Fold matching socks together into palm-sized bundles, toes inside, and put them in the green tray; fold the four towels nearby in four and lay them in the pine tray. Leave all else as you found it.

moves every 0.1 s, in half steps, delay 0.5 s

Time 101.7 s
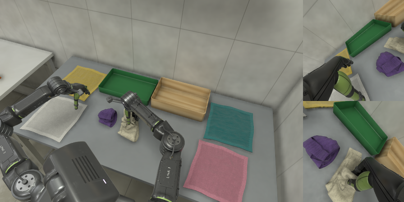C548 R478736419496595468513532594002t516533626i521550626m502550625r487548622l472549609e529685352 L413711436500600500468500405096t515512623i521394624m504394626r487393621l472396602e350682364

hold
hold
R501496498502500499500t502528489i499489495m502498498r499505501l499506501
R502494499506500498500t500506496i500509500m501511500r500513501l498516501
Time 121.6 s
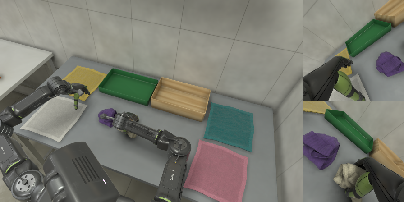C548 R476742414501600501528499596060t515511624i521585625m504587625r488587622l473588609e536691350 L413711436500600500468500405096t515512623i521394624m504394626r487393621l472396602e350682364

Rt500496502i500497501m500497501r500494500
Rt499496502r500496500l500496500
Rr500497500l500497500
Rm500498500r500496500l500497500
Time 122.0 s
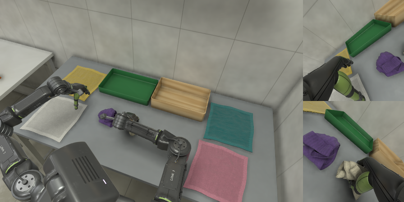C548 R476742414501600501528499596022t516536621i521570624m504574624r488575622l472577609e536691350 L413711436500600500468500405096t515512623i521394624m504394626r487393621l472396602e350682364

Rl500497500
Rt500501500r500497500
hold
Rt499500500l500499500
R500496500
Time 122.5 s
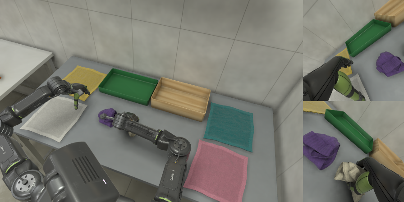C548 R476742414501600501528499596027t516527624i521568625m504571625r488567622l472568609e536691350 L413711436500600500468500405096t515512623i521394624m504394626r487393621l472396602e350682364

R502486499r500499500 L505498496
R501474498t500501500 L512500497
R503462497t500501500 L520500496
R506454498498500501500 L526502495
R510450499 L535504492500498500500
